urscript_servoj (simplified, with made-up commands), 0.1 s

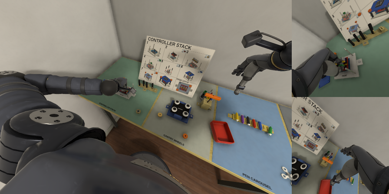R joints 84 42 -58 115 -118 103 -118, 524 -158 1093, 0 0 -100, 100 0 0, 96, tips 15 -12 123, 21 106 124, 4 106 125, -13 107 122, -28 104 102. L joints 40 82 -66 138 18 -75 86, 430 352 871, 15 14 -98, -94 -30 -19, 0, tips 13 -43 123, 17 -55 126, 7 -45 62, -10 -43 56, -22 -42 51. Torso joints 658. Head 27 53. Camera 116 33 1361, 53 27 -80, 45 -89 0
right: servoj([1.4693, 0.7282, -1.0103, 2.0144, -2.0564, 1.7969, -2.0678])
right: rq_move(0)
right: set_thumb([0.015, -0.012, 0.123])
right: set_index([0.021, 0.106, 0.124])
right: set_middle([0.004, 0.106, 0.125])
right: set_ring([-0.013, 0.107, 0.122])
right: set_little([-0.028, 0.104, 0.102])
left: servoj([0.7064, 1.4314, -1.1493, 2.4027, 0.3088, -1.3022, 1.4936])
left: rq_move(255)
left: set_thumb([0.013, -0.043, 0.123])
left: set_index([0.017, -0.055, 0.126])
left: set_middle([0.007, -0.045, 0.062])
left: set_ring([-0.010, -0.043, 0.056])
left: set_little([-0.022, -0.042, 0.051])
set_torso([0.658])
set_head([0.4706, 0.9305])

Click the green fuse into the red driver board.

right: servoj([1.4703, 0.7259, -1.0111, 2.0121, -2.0570, 1.7975, -2.0681])
left: servoj([0.6768, 1.4299, -1.1653, 2.4118, 0.2279, -1.3089, 1.5555])
left: set_thumb([0.020, -0.067, 0.111])
left: set_index([0.021, -0.028, 0.112])
left: set_middle([0.007, -0.045, 0.063])
